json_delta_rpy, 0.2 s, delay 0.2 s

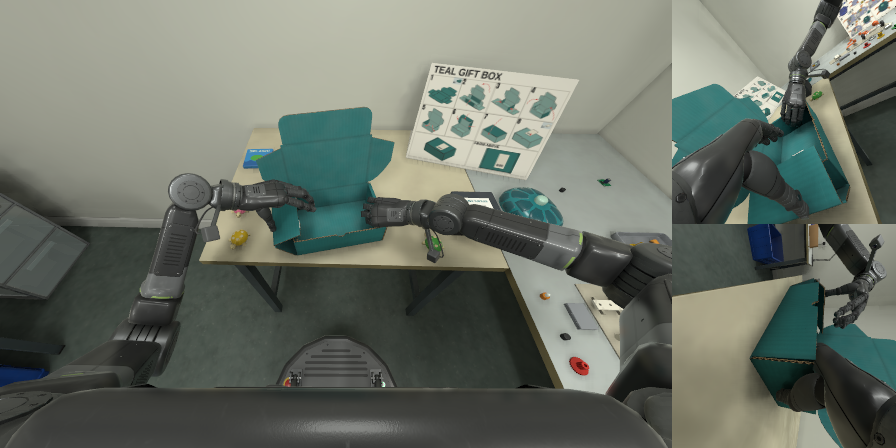R 493 -114 26, 69 14 -71, -15 99 6, 4, tips 10 38 125, 21 56 123, 5 58 123, -13 58 122, -28 60 109. L 427 114 102, 13 -36 -92, -29 88 -39, 96, tips 16 11 123, 21 -106 124, 4 -106 126, -12 -107 122, -28 -104 102. Base. Head 0 52. Camera 87 2 557, 58 0 -82, 0 -100 0

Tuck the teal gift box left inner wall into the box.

{"right": {"grip": 0.00}, "left": {"position": {"x": 0.0, "y": -4.1, "z": 11.4}, "rotation": {"roll": -7.5, "pitch": -2.2, "yaw": -2.2}, "grip": 0.87, "thumb": {"thumb_x": -0.8, "thumb_y": 2.1, "thumb_z": -0.9}}}
